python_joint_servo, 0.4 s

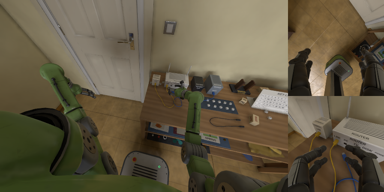R joints 2 0 35 73 53 -73 72, 682 -96 86, 69 46 -56, 55 -84 -1, 47, tips 18 -31 146, 18 32 147, -18 32 147, -18 -32 146. L joints 50 -16 96 39 72 -157 155, 367 509 163, 8 0 -100, 70 -71 5, 126, tips 18 74 147, 18 -74 147, -18 -74 147, -18 74 147. Torso joints 587. Base. Camera 105 18 705, 58 14 -80, 23 -97 0
right.servo_j([0.032, 0.001, 0.610, 1.276, 0.926, -1.274, 1.265])
right.gripper.move(0.047)
right.move_thumb(0.018, -0.031, 0.146)
right.move_index(0.018, 0.032, 0.147)
right.move_middle(-0.018, 0.032, 0.147)
right.move_ring(-0.018, -0.032, 0.146)
left.servo_j([0.864, -0.283, 1.683, 0.678, 1.250, -2.741, 2.702])
left.gripper.move(0.126)
left.move_thumb(0.018, 0.074, 0.147)
left.move_index(0.018, -0.074, 0.147)
left.move_middle(-0.018, -0.074, 0.147)
left.move_ring(-0.018, 0.074, 0.147)
torso.move(0.587)
base.move(0.000, 0.000, 0.000)

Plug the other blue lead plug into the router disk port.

right.servo_j([0.047, 0.070, 0.589, 1.212, 0.852, -1.211, 1.295])
right.move_ring(-0.018, -0.033, 0.147)
left.servo_j([0.865, -0.284, 1.684, 0.678, 1.251, -2.741, 2.702])
